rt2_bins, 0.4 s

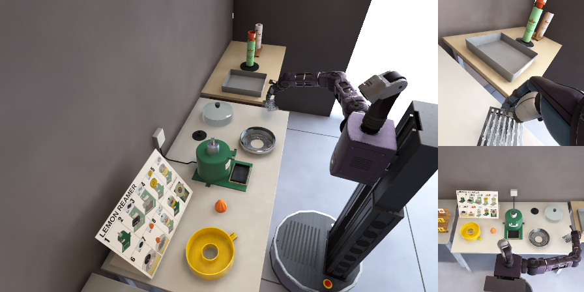R 508 -551 847, 30 26 -92, 35 -92 -15, 0, tips 10 34 104, 19 41 105, 6 45 105, -8 34 48, -18 35 43. Base. Camera 284 831 1823, 26 -65 -72, -93 -36 -2

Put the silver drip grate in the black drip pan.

0 128 128 144 128 128 128 255 129 128 128 128 128 128 128 127 127 128 129 127 128 128 128 128 128 128
